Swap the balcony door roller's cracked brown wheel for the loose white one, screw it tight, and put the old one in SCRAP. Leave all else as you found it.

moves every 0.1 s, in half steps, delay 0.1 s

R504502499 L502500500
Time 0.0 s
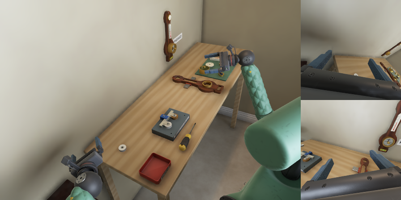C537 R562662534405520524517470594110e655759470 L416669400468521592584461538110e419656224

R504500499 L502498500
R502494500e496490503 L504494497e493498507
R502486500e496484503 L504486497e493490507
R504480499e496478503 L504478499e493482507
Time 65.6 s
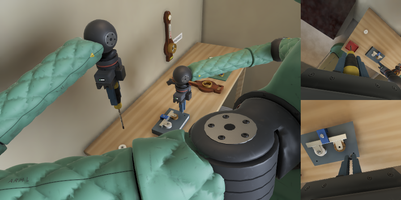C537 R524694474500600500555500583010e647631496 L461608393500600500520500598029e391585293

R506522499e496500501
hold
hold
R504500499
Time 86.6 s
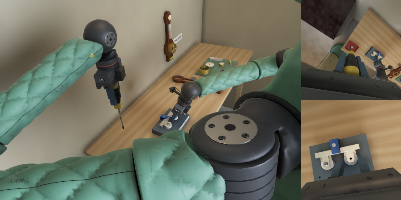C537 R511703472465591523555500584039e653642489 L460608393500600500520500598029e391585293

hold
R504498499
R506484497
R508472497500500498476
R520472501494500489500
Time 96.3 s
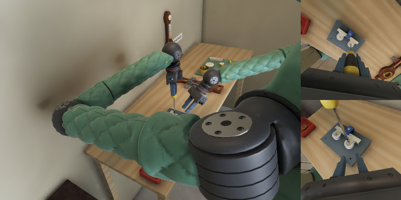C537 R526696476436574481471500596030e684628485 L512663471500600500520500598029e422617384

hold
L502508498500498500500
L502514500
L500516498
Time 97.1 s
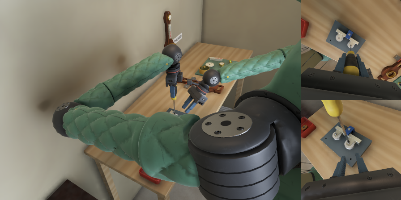C537 R526695476436574481471500596030e684628485 L512666471500600500529500596029e422618384

L500504498500552500500e499480508
L500504498500572502500
L500504498500592500500
L500504498500604500500
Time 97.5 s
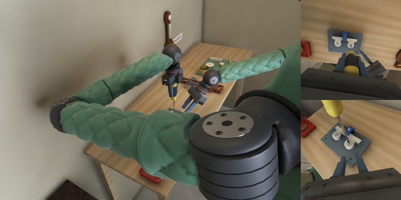C537 R526696476436574481471500596030e684628485 L512666472500600500570500571029e421614384

L499504496502604502500
L501504496502602502500
L500504498500604502500
L500504498500606502500
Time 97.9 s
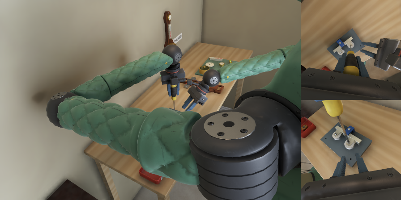C537 R526696476436574481471500596030e684628485 L512666472500600500600500501029e420608385

L499504496500604500500
L499504496500602500500
L499504496500604502500e502476510
L501504496500606502500
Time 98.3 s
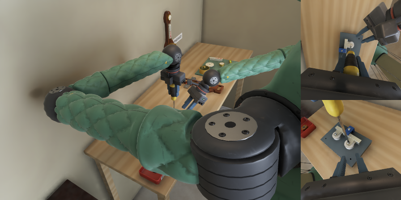C537 R526696476436574481471500596030e684628485 L512666472500600500572500431029e420604386

L499504496500604502500
L499504496500602502500
L497504496500604500500
L499504496500604500500
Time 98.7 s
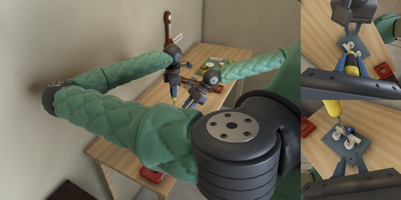C537 R526696476436574481471500596030e684628485 L513666471500600500501500400029e420599387

L499504496500602502500e504480510
L499504496500604502500
L497504496500606500500
L497504496500604500500
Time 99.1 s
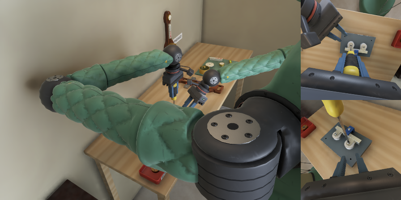C537 R526696476436574481471500596030e684628485 L512666471500600500431500427029e419594388

L499504496502604502500
L499504496502604502500
L498504498500602502500e503482508
L498504498500604500500
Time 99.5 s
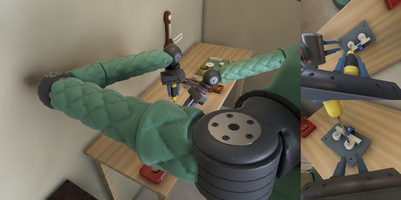C537 R526696476436574481471500596030e684628485 L512666471500600500400500497029e419591388

L500504498500596502500
L499498496502552502500
L499494496502502500500
L500492498500450500500
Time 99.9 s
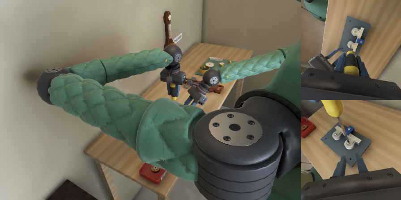C537 R526696476436574481471500596030e684628485 L512666471500600500412500547029e419588389

L500496498500412500500
L501498496500396500500e502512502
L499500496502394500500
L500500498502394500500
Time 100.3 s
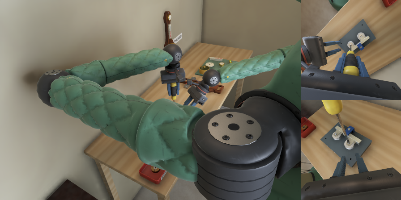C537 R526695476436574481471500596030e684628485 L512665471500600500401500484029e419590388

L500502498500396500500
L502500498500398500500
L502500498500394500500
L500500498502396500500e502516500
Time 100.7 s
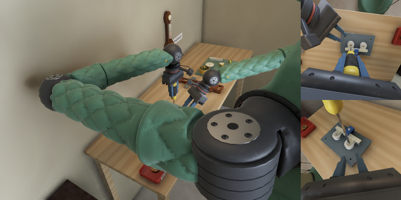C537 R526696476436574481471500596030e684628485 L512665471500600500442500419029e419593388

L499502496502392500500
L499502496502394500500
L500502498500394500500
L500500498500396500500e507516505
